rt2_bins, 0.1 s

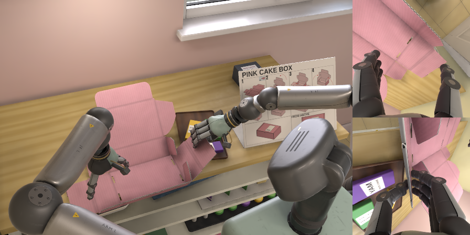R 611 -96 950, 36 61 -70, 5 74 67, 0, tips 0 -9 145, 23 7 146, 0 7 146, -23 6 147. L 572 262 977, 17 -9 -98, -47 87 -16, 126, tips 0 76 145, 23 -74 146, 0 -74 146, -23 -74 146. Base. Camera -191 449 1920, 65 -37 -67, -47 -88 3

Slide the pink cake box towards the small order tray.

0 128 126 128 127 128 129 254 128 128 128 128 128 128 128 128 128 128 128 128 127 127 128 128 128 129 0 128 128 128 128 128 128 128 128 128 128 128 128 128 128 128
